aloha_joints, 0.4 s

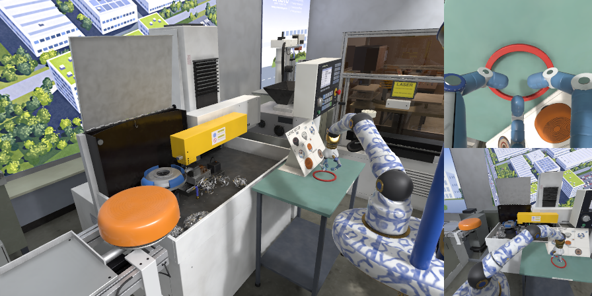R joints 53 60 0 61 0 55 -60, 437 -498 189, 4 -6 -100, 99 13 3, 28, tips 0 -22 133, 19 11 132, -19 11 133. Torso joints 559. Base. Camera -2 1027 947, 59 -71 -38, -78 -63 -4
[0.921, 1.053, -0.001, 1.058, -0.004, 0.960, -1.045, 0.20, 0.000, -0.022, 0.133, 0.019, 0.011, 0.132, -0.019, 0.011, 0.133, 0.559, 0.000, 0.000, 0.000]

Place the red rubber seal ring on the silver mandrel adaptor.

[0.921, 1.087, 0.000, 1.139, -0.004, 0.908, -1.044, 0.20, 0.000, -0.022, 0.133, 0.019, 0.011, 0.132, -0.019, 0.011, 0.132, 0.559, 0.000, 0.000, 0.000]
